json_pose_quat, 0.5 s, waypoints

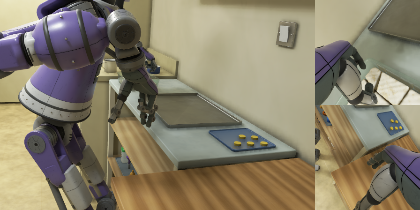R 236 -383 178, -15 -21 -97, 56 79 -26, 96, tips 15 -12 123, 23 106 124, 6 106 125, -10 40 66. L 135 637 95, -1 6 -100, -100 1 1, 21, tips 16 -22 106, 17 -72 108, 6 -44 74, -10 -40 66. Base. Camera 360 -1107 441, -8 95 -29, 99 11 7
{"right": {"position": [0.236, -0.383, 0.178], "rotation": [0.039, -0.302, -0.944, 0.126], "gripper": 0.096, "thumb": [0.015, -0.012, 0.123], "index": [0.023, 0.106, 0.124], "middle": [0.006, 0.106, 0.125], "ring": [-0.010, 0.040, 0.066]}, "left": {"position": [0.135, 0.637, 0.095], "rotation": [0.018, -0.705, 0.709, 0.022], "gripper": 0.021, "thumb": [0.016, -0.022, 0.106], "index": [0.017, -0.072, 0.108], "middle": [0.006, -0.044, 0.074], "ring": [-0.010, -0.040, 0.066]}, "base": [0.000, 0.000, 0.000]}

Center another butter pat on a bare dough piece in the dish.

{"right": {"position": [0.237, -0.382, 0.178], "middle": [0.005, 0.106, 0.125]}, "left": {"position": [0.279, 0.504, 0.094], "rotation": [0.070, -0.676, 0.731, 0.065], "index": [0.016, -0.072, 0.107], "middle": [0.006, -0.044, 0.073]}}
